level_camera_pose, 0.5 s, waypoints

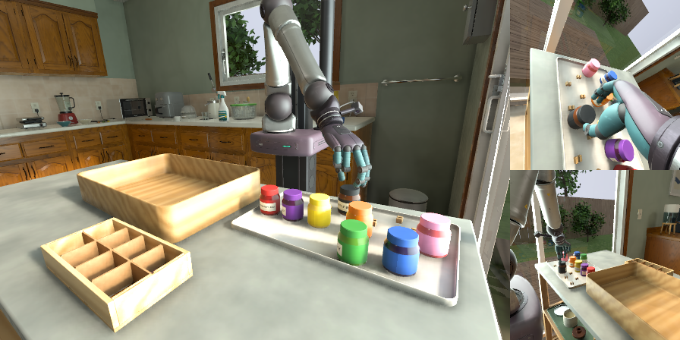R 223 204 600, 2 100 -8, 29 -9 -95, 54, tips 15 13 124, 23 81 125, 6 81 125, -10 40 66, -21 39 60. Base. Camera 298, -1 27 96, 100 5 0
R556551400502600492529491405054t500500500i500500500m500500500r500500500l500500500 B500500500

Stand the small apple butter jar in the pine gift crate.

R556555400503600492529492405044t500505500i500496500m500497500l499500499
